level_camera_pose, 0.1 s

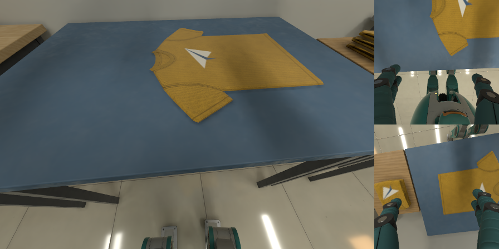R 400 -166 301, 0 100 0, -100 0 0, 126, tips 0 -75 146, 12 74 147, -12 74 147. L -73 -89 184, 0 100 0, 100 0 0, 126, tips 0 75 145, 12 -74 147, -12 -74 147. Base. Head 0 55. Camera 228, 0 82 57, 100 0 0
R600459325500600500400500500126t500500500i500500500m500500500 L482478296500600500600500500126t500500500i500500500m500500500 B500500500 E500500

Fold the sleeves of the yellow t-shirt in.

B510478505
